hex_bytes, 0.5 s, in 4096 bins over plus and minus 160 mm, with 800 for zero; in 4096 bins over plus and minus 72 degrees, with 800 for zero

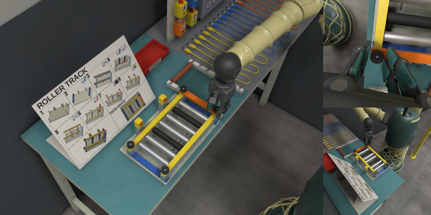R 207 1059 747, -1 100 0, -66 0 75, 34. Base. Camera 1151, 0 82 58, 100 0 0

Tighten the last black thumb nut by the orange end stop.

7FC8038008048031ABB2E800800800
